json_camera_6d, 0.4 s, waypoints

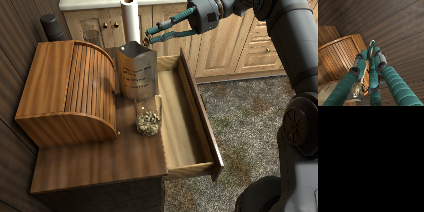R -22 -212 666, -92 39 -10, -5 -36 -93, 19. Base. Camera 1587, 0 -62 -78
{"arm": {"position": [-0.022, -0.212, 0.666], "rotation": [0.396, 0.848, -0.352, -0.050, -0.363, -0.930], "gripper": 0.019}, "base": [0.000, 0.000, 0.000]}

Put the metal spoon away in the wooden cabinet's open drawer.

{"arm": {"position": [0.008, -0.205, 0.654], "rotation": [0.622, 0.723, -0.301, -0.321, -0.115, -0.940], "gripper": 0.000}, "base": [0.000, 0.000, 0.000]}
